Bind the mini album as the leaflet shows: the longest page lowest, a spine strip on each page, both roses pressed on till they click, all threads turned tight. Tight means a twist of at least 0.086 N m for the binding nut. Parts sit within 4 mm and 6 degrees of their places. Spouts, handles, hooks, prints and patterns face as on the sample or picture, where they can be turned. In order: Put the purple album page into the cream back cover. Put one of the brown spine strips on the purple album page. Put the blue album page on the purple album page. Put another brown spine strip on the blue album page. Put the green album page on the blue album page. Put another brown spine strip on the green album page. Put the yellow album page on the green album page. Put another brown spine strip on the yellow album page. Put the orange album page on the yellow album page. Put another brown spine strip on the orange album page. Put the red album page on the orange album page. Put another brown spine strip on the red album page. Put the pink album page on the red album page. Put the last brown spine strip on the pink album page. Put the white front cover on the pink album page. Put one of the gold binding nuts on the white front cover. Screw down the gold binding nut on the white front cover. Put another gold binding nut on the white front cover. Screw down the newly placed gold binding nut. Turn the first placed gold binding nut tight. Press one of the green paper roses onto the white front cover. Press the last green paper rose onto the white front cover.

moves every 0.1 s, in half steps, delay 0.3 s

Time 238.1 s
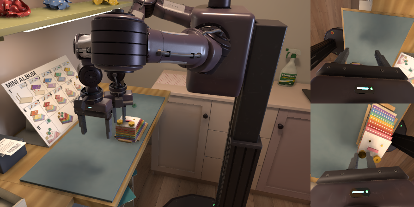C528 R467631457499600500598500518024e491522516 L454617411500600500403500524080e488525350

R503500500499534501500
R503500503499532501500
R503500503500520500500
hold
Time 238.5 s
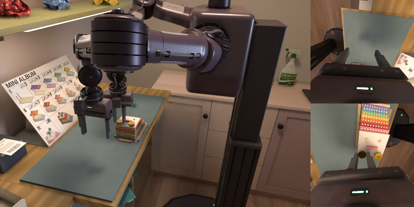C528 R467631457499600500599501490025e490524517 L454617411500600500403500524080e488525350

hold
R504498501500500500510
R504498501500500500508
hold
hold
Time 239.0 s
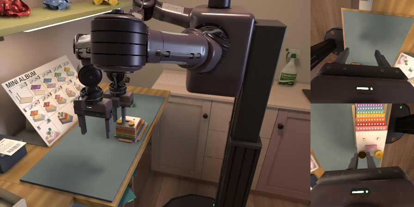C528 R467631457499600500598501481025e490525518 L454617411500600500403500524080e488525350

hold
hold
R501500501
hold
hold
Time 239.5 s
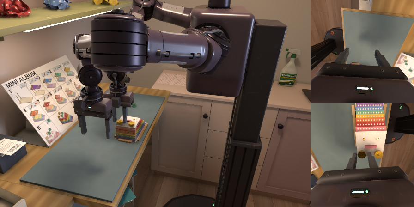C528 R467631457500600500598501481033e490525518 L454617411500600500403500524080e488525350

hold
hold
hold
R503498503
hold
hold
hold
R501498501500500500487
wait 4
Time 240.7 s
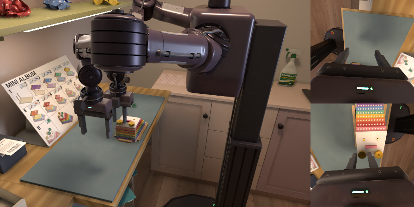C528 R467631457500600500598500481033e490525518 L454617411500600500403500524080e488525350

hold
R504500501499496501500
R503500503499490501493
R503500503500484500504
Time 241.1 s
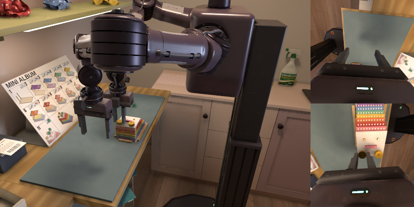C528 R467631457500600500598500481025e490525518 L454617411500600500403500524080e488525350

R503500503500480500500
R504500501500484500500
hold
R503500500
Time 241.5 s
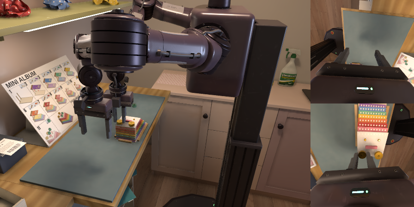C528 R467631457500600500599500489025e490525518 L454617411500600500403500524080e488525350

R503500500500498500500
hold
hold
hold
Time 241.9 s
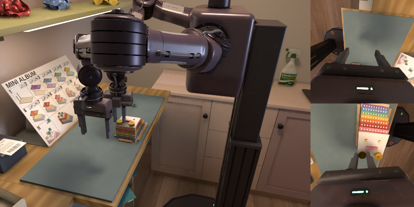C528 R467631457500600500600500495025e490524518 L454617411500600500403500524080e488525350

hold
hold
hold
R503500500500500500510
R503500500500500500505
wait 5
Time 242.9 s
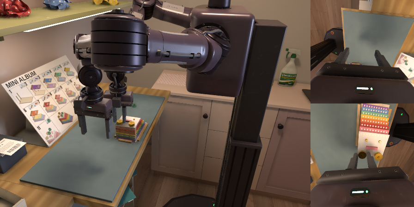C528 R467632457500600500600500495035e490524517 L454617411500600500403500524080e488526350

R503498503
hold
hold
hold
hold
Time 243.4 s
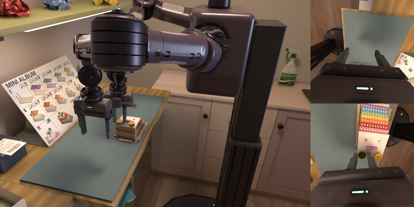C528 R467632457500600500600500495030e490524518 L454617411500600500403500524080e488525350

hold
hold
hold
hold
R501498501500500500490
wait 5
R503498503499508501493
R503498503499522501504e499506499
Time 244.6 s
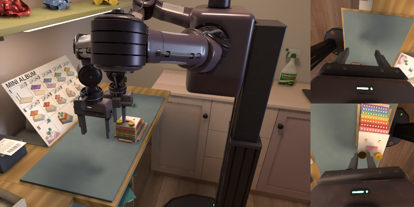C528 R467632457500600500600500495025e490524518 L454617411500600500403500524080e488525350

R503498500500532500500
R503498500500534500500
R504500501500534500500
R503500503500534500500
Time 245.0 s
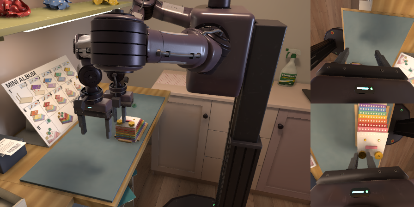C528 R467632457500600500598500481025e490525518 L454617411500600500403500524080e488525350

R503500503500534500500
R504498501500534500500
R504498501500528500500e499508499
hold
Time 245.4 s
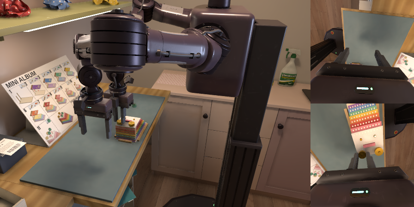C528 R467632457500600500591500459024e490527519 L454617411500600500403500524080e488525350

hold
hold
R503500500500514500500
R503500500500528500500
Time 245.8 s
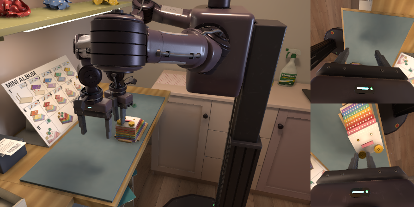C528 R467632457500600500584500446024e490529520 L454617411500600500403500524080e488526350

R504498501497532500500
R504498501497532500500
R504500501500532500500
R504498501500528500500e499506496
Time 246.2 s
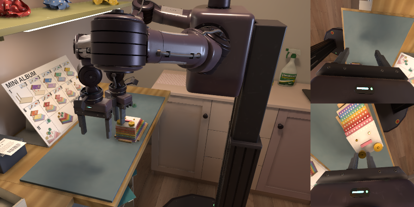C528 R467632457499600500575500434025e490530521 L454617411500600500403500524080e488526349

R504498501500518500500
hold
hold
R503500500499500499510
